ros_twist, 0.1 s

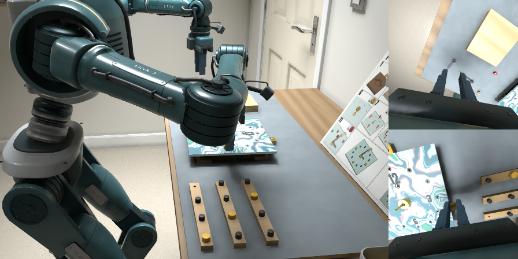R 387 -115 74, 0 0 -100, 1 -100 0, 14. L 374 371 121, 0 0 -100, 27 -96 0, 28. Base. Camera 218 -958 498, 9 91 -41, 99 -10 0

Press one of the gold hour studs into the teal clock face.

right_twist: {linear: {x: 0.162, y: 0.184, z: 0.008}, angular: {x: 0.00, y: 0.00, z: 0.00}}
right_gripper: {position: 0.010}
left_twist: {linear: {x: 0.000, y: 0.000, z: 0.000}, angular: {x: 0.00, y: 0.00, z: 0.00}}
left_gripper: {position: 0.028}
cmd_vel: {linear: {x: 0.000, y: 0.000}, angular: {z: 0.00}}
